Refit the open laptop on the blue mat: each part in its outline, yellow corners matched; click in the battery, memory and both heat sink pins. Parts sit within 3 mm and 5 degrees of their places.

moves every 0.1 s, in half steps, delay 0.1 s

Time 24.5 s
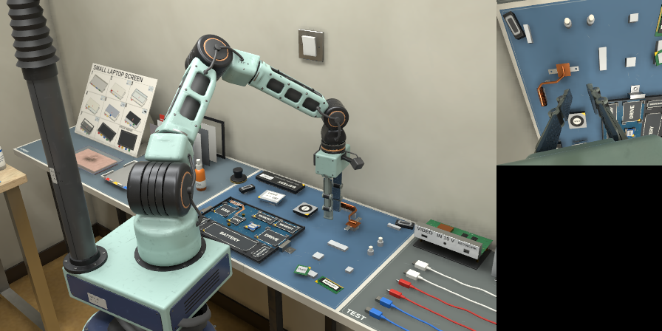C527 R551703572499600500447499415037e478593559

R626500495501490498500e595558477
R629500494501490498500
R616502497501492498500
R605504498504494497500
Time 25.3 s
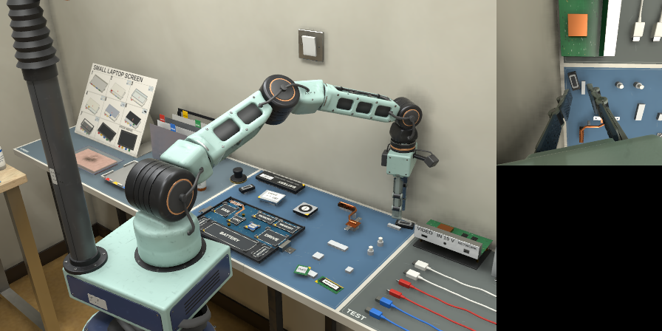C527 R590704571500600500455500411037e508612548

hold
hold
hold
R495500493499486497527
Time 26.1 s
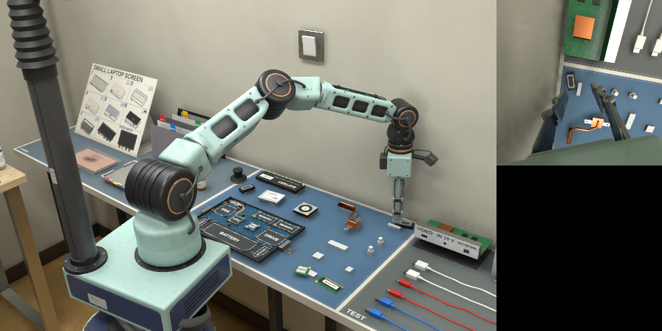C527 R589704567506600499484500401065e502604550

R516500504499410479500e485460494
R522500514504410479500e503464481
R525502517507412481500e522464462
R525504513511414483500e538468448
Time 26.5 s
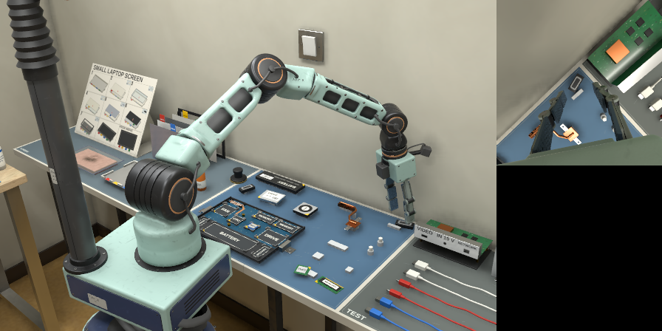C527 R592704569518598510549500413064e503596545

R518506509513422489500e545478440
R510506507512438490500e540488449
R503504504508458493500
R499502502504478497500
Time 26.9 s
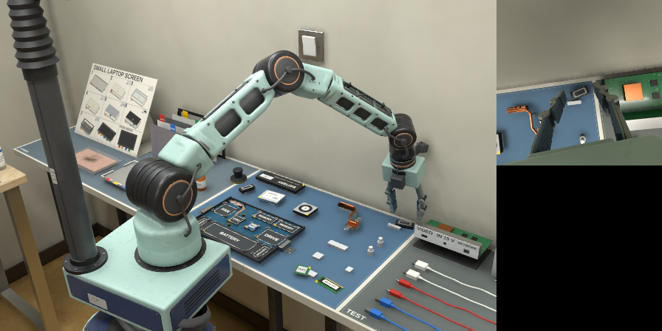C527 R595706571517594528586500449064e511593535

hold
hold
R500500500500500500500
R500504500500500500496
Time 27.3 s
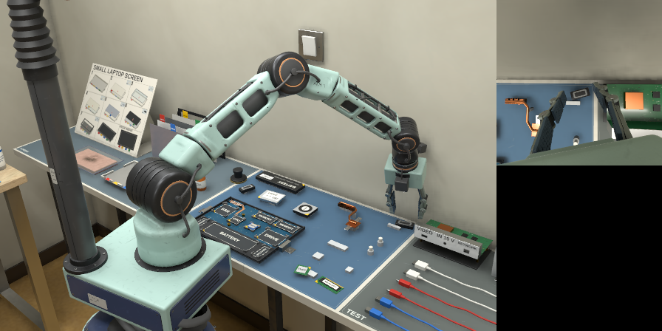C527 R595706571516594530589500454064e511593534

R499518502
R496534503500498500500
R498534504
R500526500500500500500
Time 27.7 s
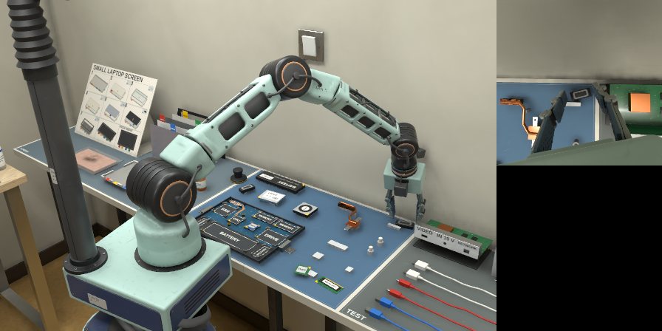C527 R595711571515594530589500455060e513596535

R500516500
hold
hold
R497500501500500500484
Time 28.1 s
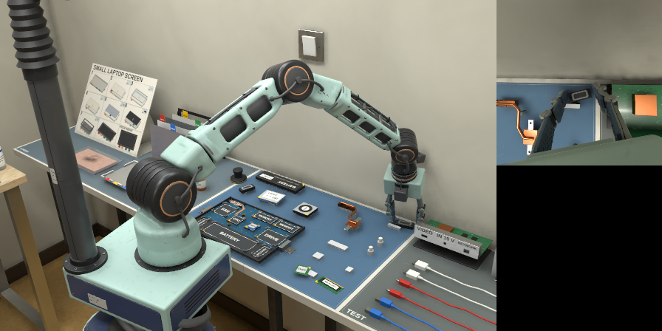C527 R595713571515594530589500455060e514597535

hold
R500500500
hold
hold
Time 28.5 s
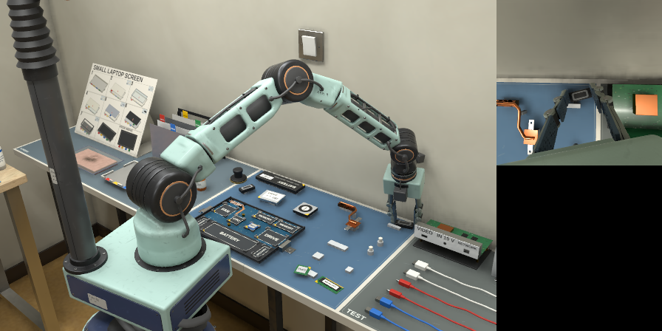C527 R595713571515594530589500455049e514597535

hold
R500500500500500500493
R500500500500500500504
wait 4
R500484500500502500500
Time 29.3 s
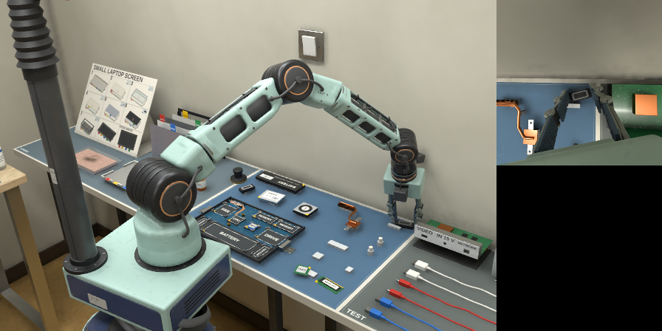C527 R595713571515594530589500455049e514597535

R494466499500504500500
R470450493500514500500
R442450486500526500500
R413462478500540500500
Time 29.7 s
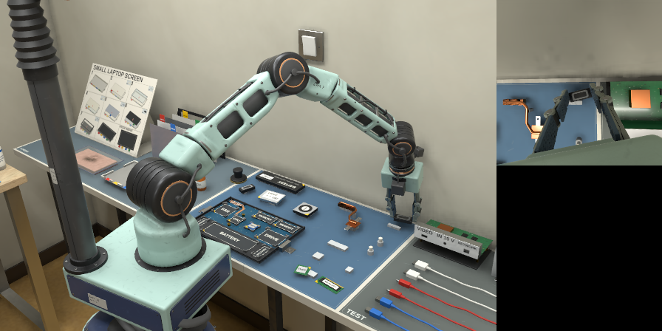C527 R590706570518594529585500448049e506585535

R390482473499552502500e405424523
R380496470499560502500e397438530
R379500469499566502500e392454535
R379502469499570502500e381472544
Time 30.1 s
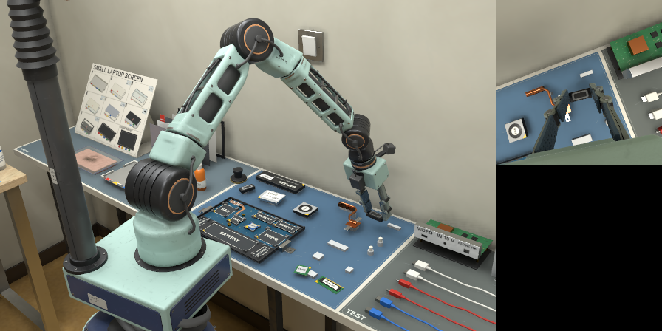C527 R569702565527594522563500422049e490573538

R376504470499574502500e362492557
R380502472499574502500e349514566
R382502471499574502500e338536565
R380502470499574502500e330552554
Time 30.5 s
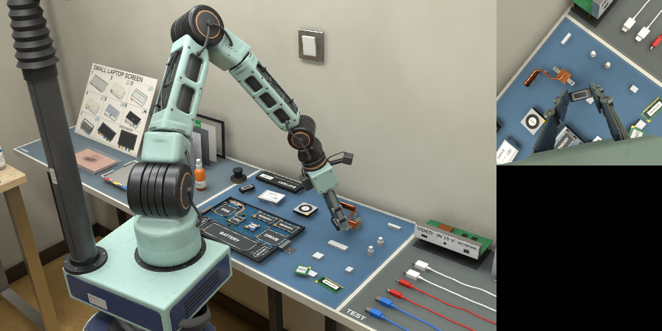C527 R543702558534594505514500401049e462569548

R380502470499570502500e332562537
R380500472500566500500
R378502471498562499500
R390506473497550501500
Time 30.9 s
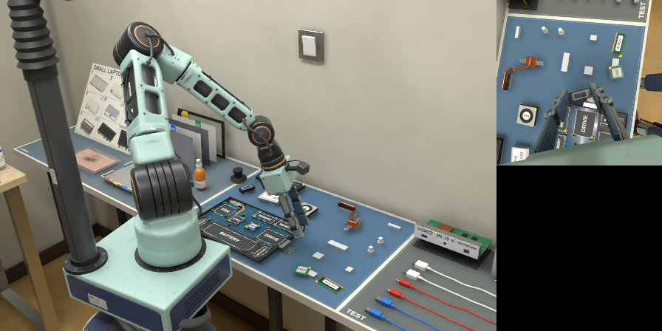C527 R513702550531594486457501410049e419582554

R405510478499540502500
R431516485499526502500
R455520491499516502500
R481516497499508502500
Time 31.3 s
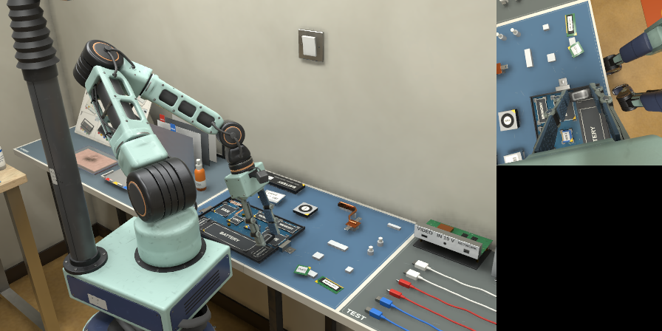C527 R495704546526594478435500424049e406587551

hold
hold
hold
R500510500
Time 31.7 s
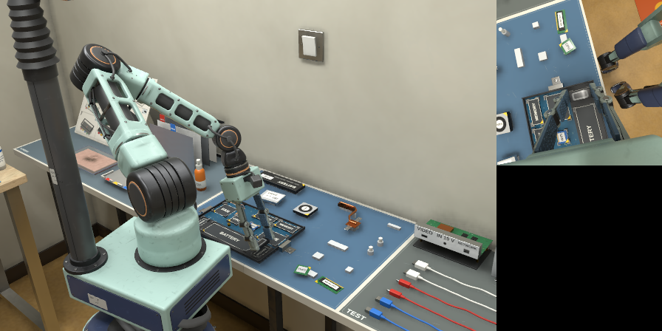C527 R494706545525594477433500426049e406588551

R500522500500502500500
R500522500
R500516500
R500510500e501510507
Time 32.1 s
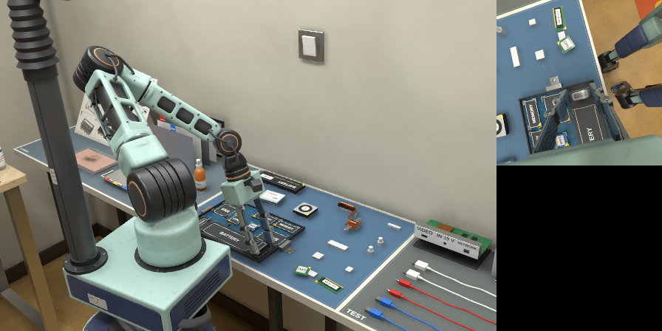C527 R494709545525594477432500426049e407590553

R499508502
R499506502
hold
hold
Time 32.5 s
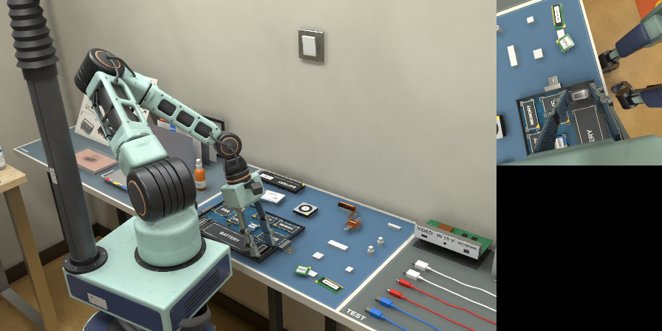C527 R494711545525594476432499426049e407592554

R500502500500498500510
R500502500502498501508
hold
R498500499500500500500
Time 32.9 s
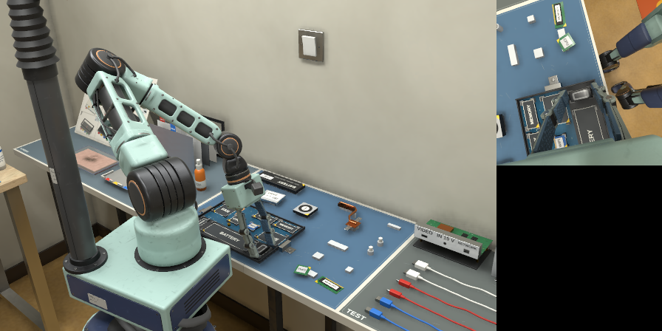C527 R494711545525594477433500426057e407591554

R498492499
R500478500
R513466489503496504492
R533460472509488509500
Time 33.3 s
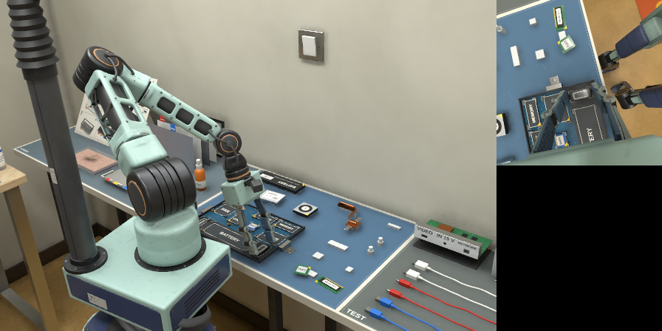C527 R494707545524594478434500425052e408587552

R553468458512480515500
R563484447516474522500e657414488
R569496441516470526500e664446496
R566504442514470525500e654478498
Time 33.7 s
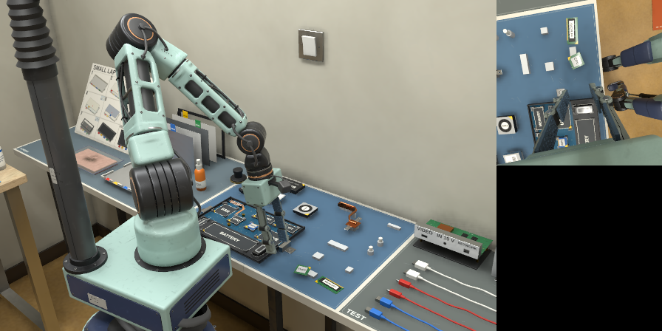C527 R507702534511599493449500414049e439570550

R560510450511474522500e641494494
R543518464506482514500e609498489
R524520479504490506500e568504495
R509514491501496503500e531506500
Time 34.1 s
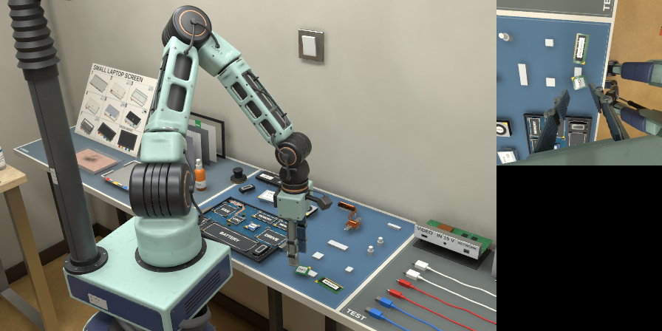C527 R517706526500600500461500408049e463570549

R502504496e506504501
hold
hold
R512510495500504500495
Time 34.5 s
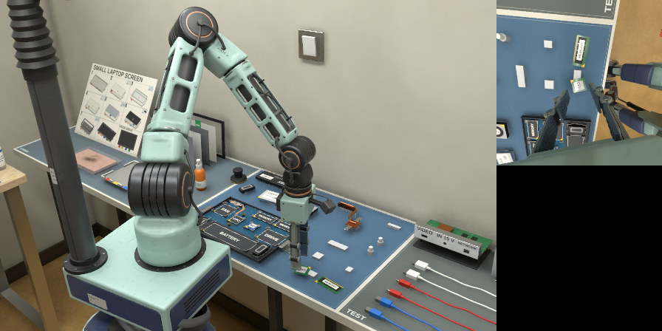C527 R517706526499600500462500408049e464571549

R519518489500508500500
R516522490
R509520496
R503520499
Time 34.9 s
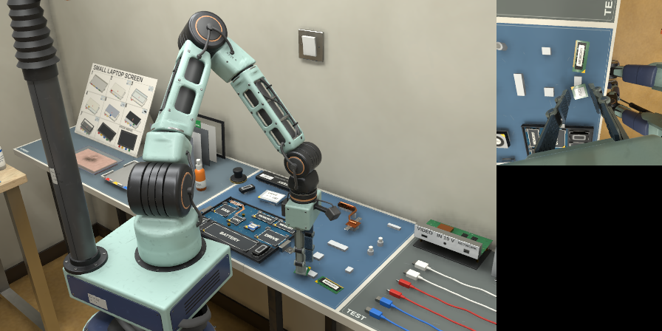C527 R520711524499600500458500409044e469574550

R500520500
R500514500
hold
hold
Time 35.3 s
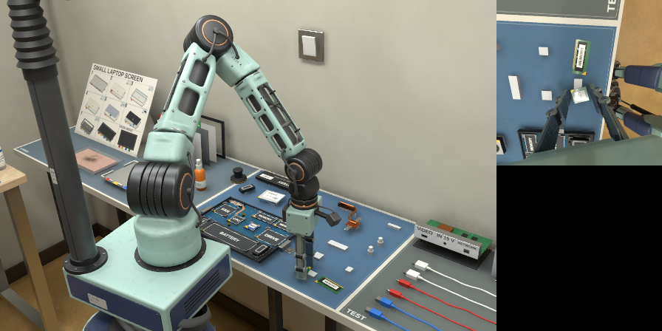C527 R520714524499600500459500409044e471576551

R500500500500500500486
hold
hold
hold
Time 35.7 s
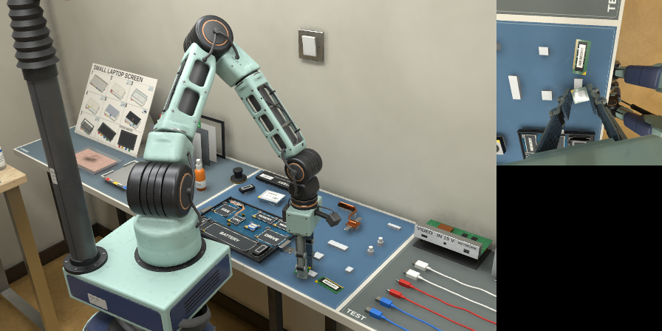C527 R520714524499600500459500409034e471576551

hold
R501500498500500500494
hold
R500500500
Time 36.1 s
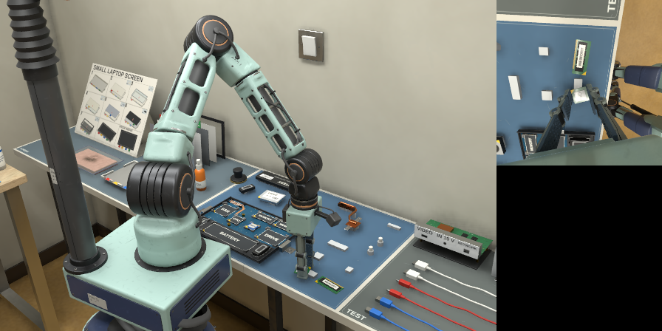C527 R520714524499600500459500409034e472576551

hold
R500498500
R500486500
R496472503500496500500
R487462516500482500500
R479458532500464500500e446468486
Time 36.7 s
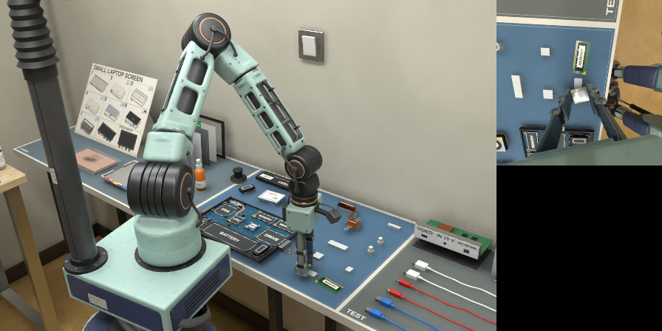C527 R520709524499600500461500408034e467572549

R465468550500444500500e439470487
R453480566500426500500
R450490571498416499500
R452496567500414500500
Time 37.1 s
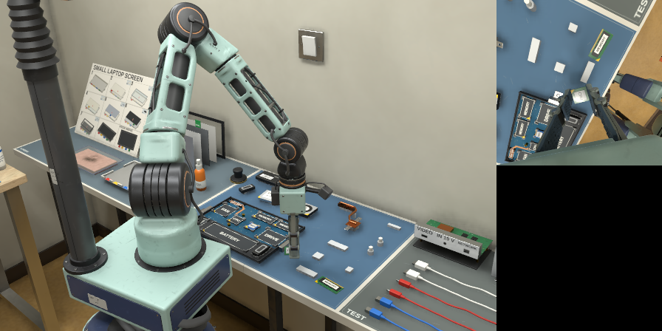C527 R513704534500600500499500400034e457567546

R455500565502412501500e473484486
R456500563502412501500
R458500559500414500500
R459500558500412500500
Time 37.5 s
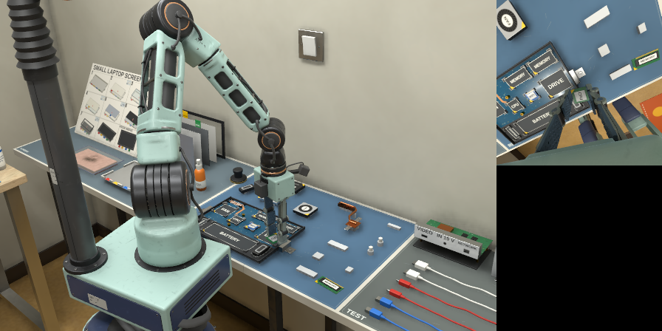C527 R501703550500600500568500426034e449562542

R459500558500412500500
R457500557500414500500e484496496
R457498561500412500500
R455500562500412500500
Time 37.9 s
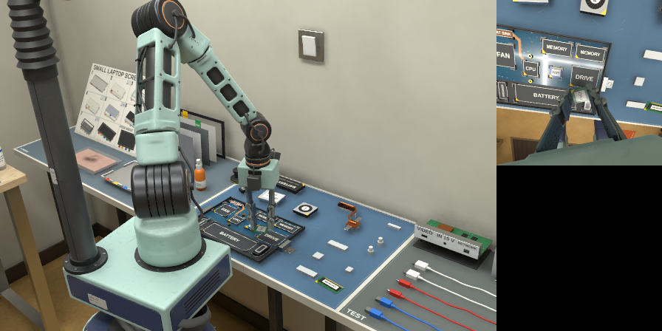C527 R492703562500600499599500485034e446561541

R453500566502412501500
R451500569502416501500
R451504569500422500500e484512514
R454510564500434500500
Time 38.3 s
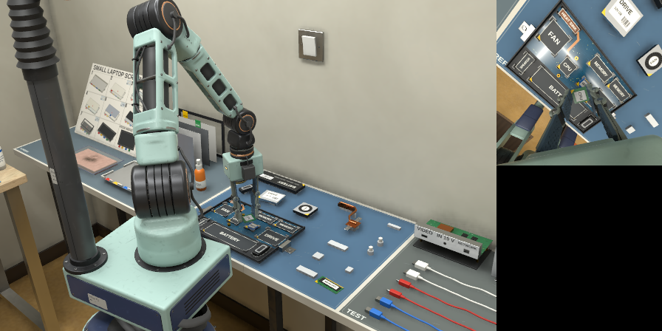C527 R483703575500600500591500542034e445562542

R464516549502452501500
R478518529502472501500
R491512513502488501500
hold
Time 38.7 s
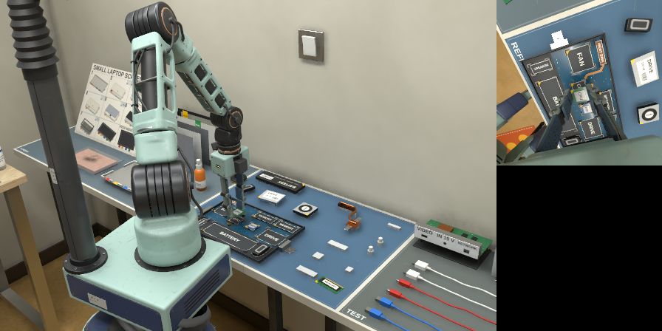C527 R475707586500600500567500574034e443566546

hold
hold
R500510500
R498518499497500501500
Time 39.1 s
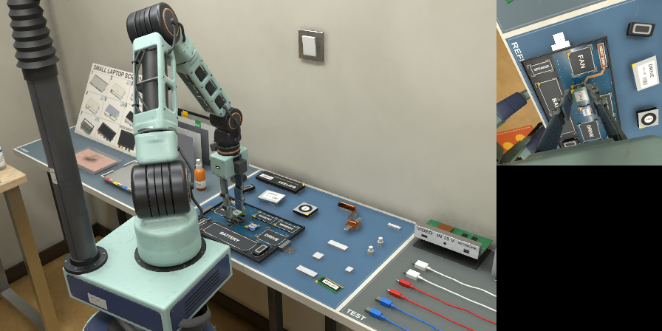C527 R475707586500600500567500574034e443566547

R498520499
R500516500
R500512500
R500508500
